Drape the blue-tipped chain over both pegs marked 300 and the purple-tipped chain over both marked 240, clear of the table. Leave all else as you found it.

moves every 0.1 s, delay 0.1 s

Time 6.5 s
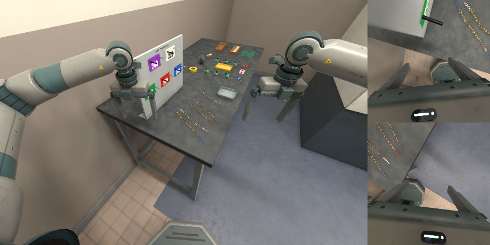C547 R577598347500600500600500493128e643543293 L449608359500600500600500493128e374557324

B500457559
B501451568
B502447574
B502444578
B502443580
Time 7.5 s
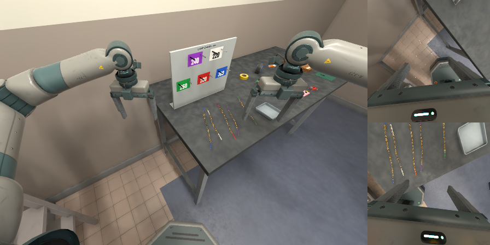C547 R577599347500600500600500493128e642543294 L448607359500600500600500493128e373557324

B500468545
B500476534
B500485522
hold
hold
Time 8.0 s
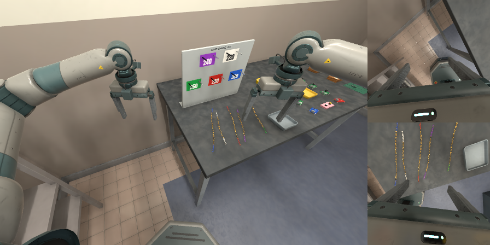C547 R576599347500600500600500493128e641543294 L448607359500600500600500493128e372557324

hold
hold
hold
R499500498500500500460
R490502496500501500460
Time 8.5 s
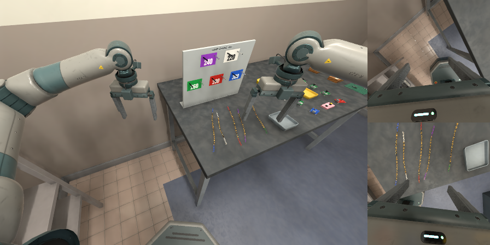C547 R577599347500600500600500493128e642543294 L449607359500600500600500493128e373557324

R479505492500502500460
R464510487500503500500
R453513483500504500500
R446516480500505500460
R443517479500506500460e470505532
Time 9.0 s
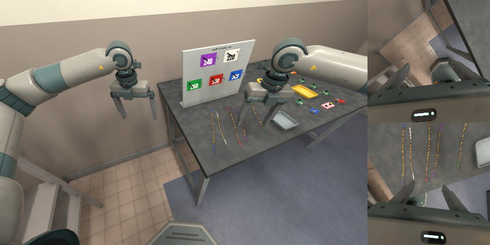C547 R562603342501600500599499488081e636544301 L449607359500600500600500493128e373557324

R442518478500506501460e465504533
R442518478500505501476
R446521480500505501500
R453525482500504501500
R465533487500503501500
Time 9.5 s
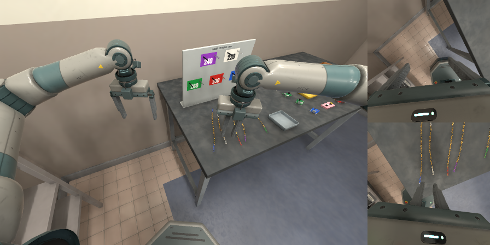C547 R538612334501600500598499480028e620547315 L449607359500600500600500493128e373557324

R478537491500502501500
R490537495
R496531497
R499519498
R500509499
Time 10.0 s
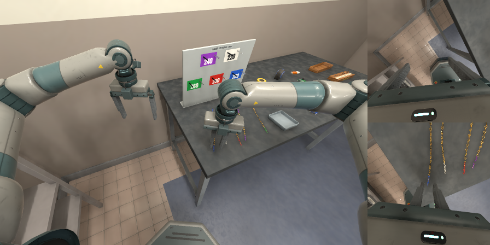C547 R532626331500600500598500478028e616556319 L449607359500600500600500493128e373557324

hold
hold
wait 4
R500498498
hold
hold
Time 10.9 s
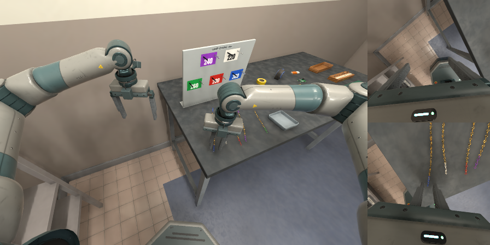C547 R532627331500600500598500478028e616557319 L449607359500600500600500493128e373557324

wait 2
R500502499
R500504499
R500506499
R500506499
R500506499
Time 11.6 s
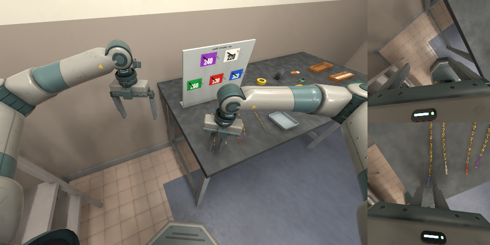C547 R532628331500600500598500478028e616558319 L449607359500600500600500493128e373557324

R500506499
R500507499
R500507499
R501507499
R501506499
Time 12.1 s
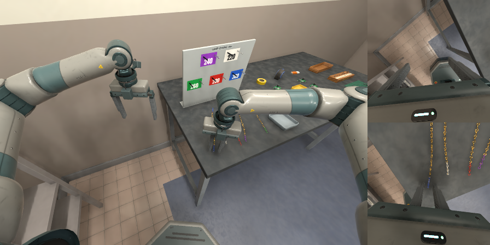C547 R532632331500600500598500478028e615560319 L449607359500600500600500493128e373557324

R501506499
R500506499
R500499499
hold
hold
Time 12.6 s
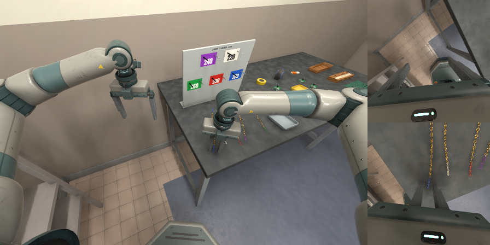C547 R532632331500600500598500478028e615561319 L449607359500600500600500493128e373557324

hold
hold
hold
R500499499500500500472
hold
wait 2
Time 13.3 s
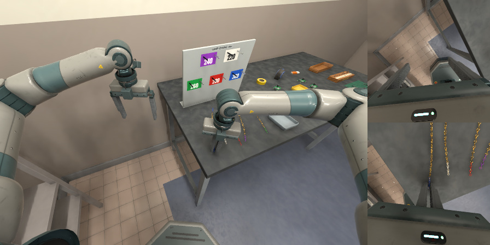C547 R532632331500600500598500478006e615561319 L449607359500600500600500493128e373557324

R501495500
R501488502
R501479507502499500500
R501471513504498500500
R502463520507496500500
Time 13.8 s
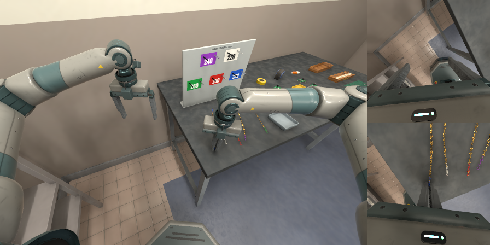C547 R532628333500600501598500478006e615557319 L449607359500600500600500493128e373557324

R503456527510495500500
R505451533513494499500
R505447537514494499500
R505445539515494499500
R504443539515493500500e503469495
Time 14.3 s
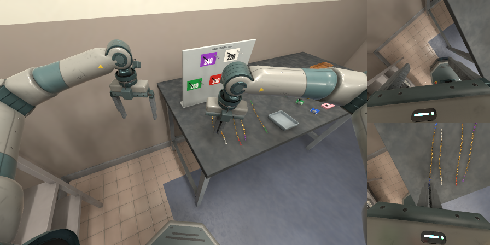C547 R533608346500599517599502487006e617544318 L449607359500600500600500493128e373557324

R505443539515493500500e503470494
R505443539515493500500e504471493
R505443540515493500500
R505443540516493500500
R508445541516493500500
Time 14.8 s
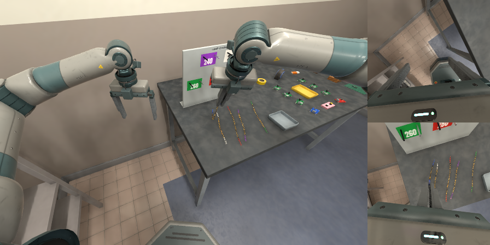C547 R535584364497593538600504498006e618532315 L449607359500600500600500493128e373557324

R513449544516494500500
R520456546515494500500
R528465549514494500500
R536476550513494500500
R542486549512495500500
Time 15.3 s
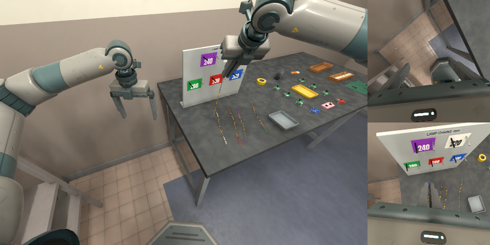C547 R543565384493583556600503508006e624529310 L449607359500600500600500493128e373557324

R544494546511496500500
R543499543510497500500
R540500539508497499500
R535501533507497499500
R528501526506498500500
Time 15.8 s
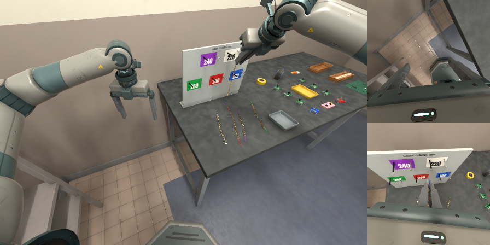C547 R561563403489574566599501515006e631536305 L449607359500600500600500493128e373557324

R521500520505499500500e505506496
R514500513
R507499506
hold
hold
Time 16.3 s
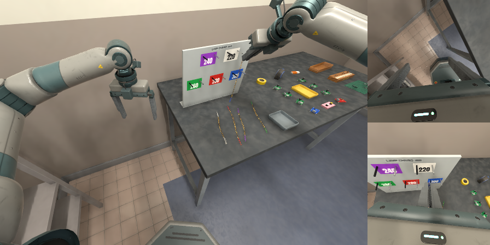C547 R569563411489571570599500516006e633537303 L449607359500600500600500493128e373557324

hold
hold
R497508504
R494517509
R491527515
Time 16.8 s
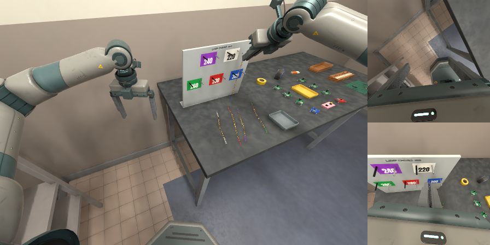C547 R569564411489571570599500516006e632538304 L449607359500600500600500493128e373557324

R490530518
R490533519
R492532519
R498530520
R508526521
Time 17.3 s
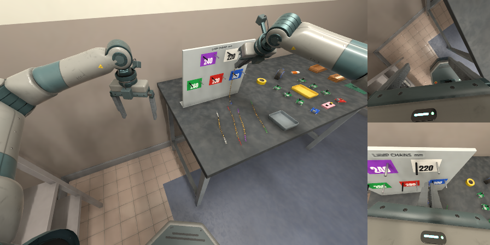C547 R565578420489571570599500516006e627545310 L449607359500600500600500492128e373557324

R520518520
R530509518
R536502516
R537499514
R537498515
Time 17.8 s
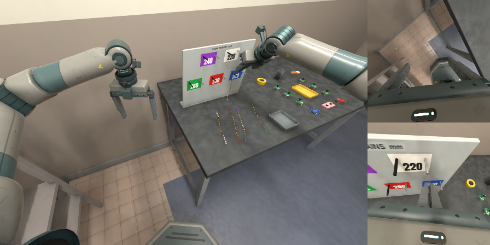C547 R575584428488571570599500517006e628548309 L449607359500600500600500493128e373557324

R537499515
R536505514
R533512512
R525522508
R515529505
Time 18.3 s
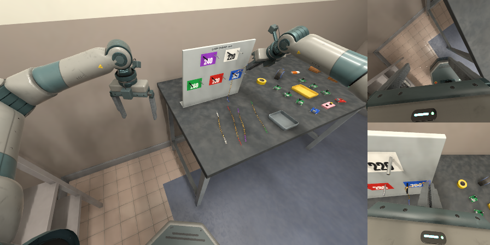C547 R590587435488571570599500517006e629550308 L449607359500600500600500493128e373557324

R506535501
R500536499
R495536497
R492534496
R489532494
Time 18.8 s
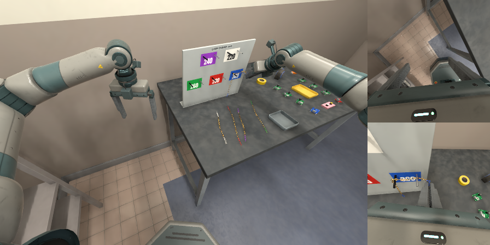C547 R592602435489571570599500516006e629558308 L449607359500600500600500493128e373557324

R487531493
R486528493
R488525494
R492516496
hold
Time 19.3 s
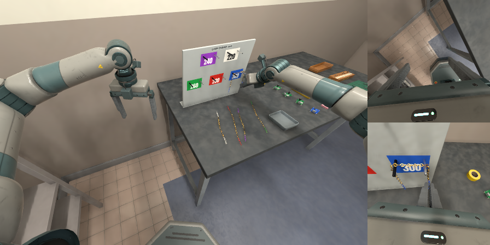C547 R587615433489571570599500516006e629564307 L449607359500600500600500493128e373557324

hold
hold
hold
hold
hold
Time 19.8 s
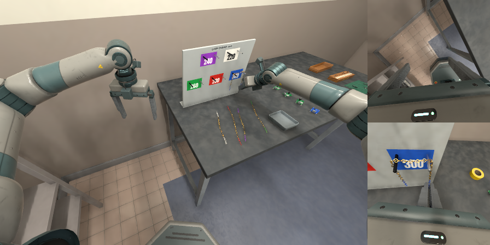C547 R587616433489571570599500516006e629564308 L449607359500600500600500493128e373557324

hold
hold
hold
hold
hold
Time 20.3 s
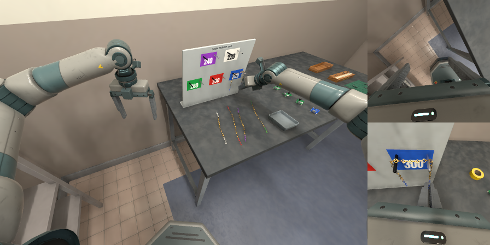C547 R587616433489571570599500516006e629564308 L449607359500600500600500493128e373557324

hold
hold
hold
hold
hold
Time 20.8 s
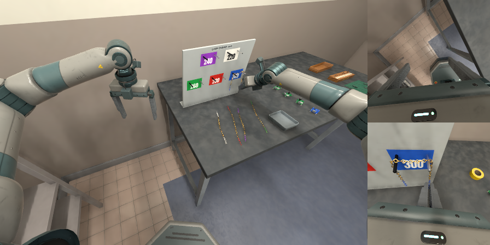C547 R587616433489571570599500516006e629564308 L449607359500600500600500493128e373557324

hold
hold
hold
hold
hold
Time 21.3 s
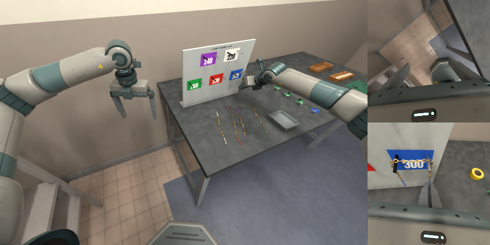C547 R587616433489571570599500516006e629564307 L449607359500600500600500493128e373557324

hold
hold
hold
hold
hold
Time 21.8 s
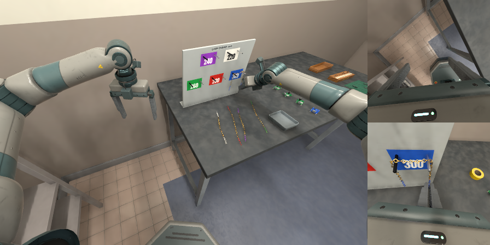C547 R587616433489571570599500516006e629564307 L449607359500600500600500493128e373557324

hold
hold
hold
hold
hold
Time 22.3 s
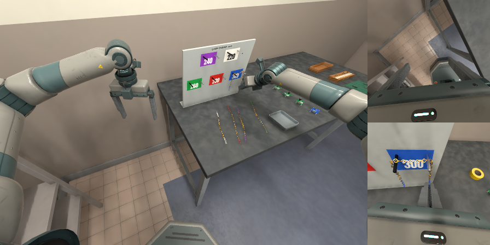C547 R587616433489571570599500516006e629564307 L449607359500600500600500493128e373557324

hold
R500499499500500500518
hold
hold
hold
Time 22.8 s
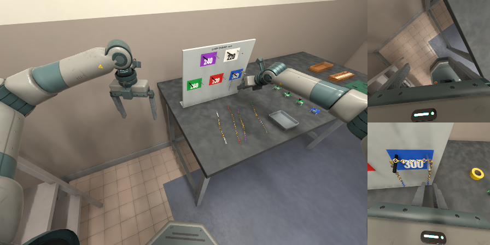C547 R587616433489571570599500516024e629564308 L449607359500600500600500493128e373557324

R500498498
R502495491
R507490482
R511485468499501500500
R512482456498501500500
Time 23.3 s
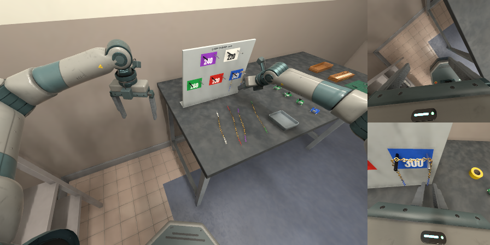C547 R588615430489571570599500516024e633563303 L449607359500600500600500493128e373557324

R507485445493503501500e527485472
R499491438489505501500e520485479
R490497434484507501500e513484486
R484502432481508500500e505486495
R481504431478509500500
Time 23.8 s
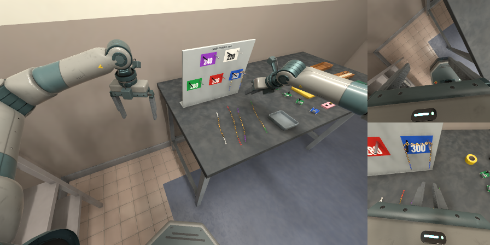C547 R589611406493579561600502509024e642557294 L449607359500600500600500493128e373557324

R481505431478510500500
R482504430478510501500
R482504430478510501500
R482504430477510501500
R481505430477510501500e495492507
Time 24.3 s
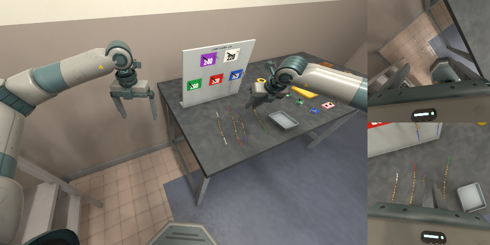C547 R580613373499595532600504492024e642553293 L449607359500600500600500493128e373557324

R481506431478510500500
R482509432479509500500
R484517442482508500500
R488526456485506501500
R492531473
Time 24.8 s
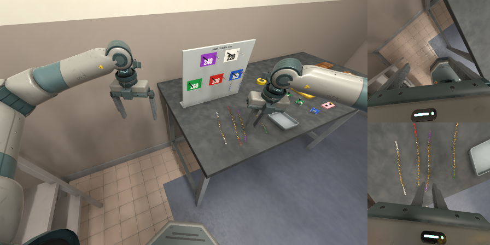C547 R573617349501600507598501479024e642553295 L449607359500600500600500493128e373557324

R496531486
R498521495498500500500
hold
hold
R500500499
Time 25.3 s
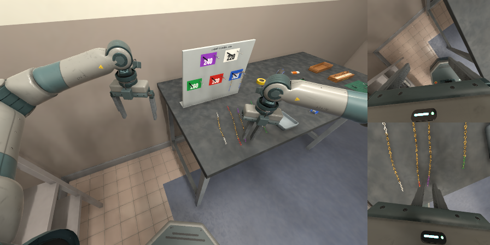C547 R572627344500600500597500477024e641558295 L449607359500600500600500493128e373557324

hold
hold
hold
R500504499
R500509499
R501513499
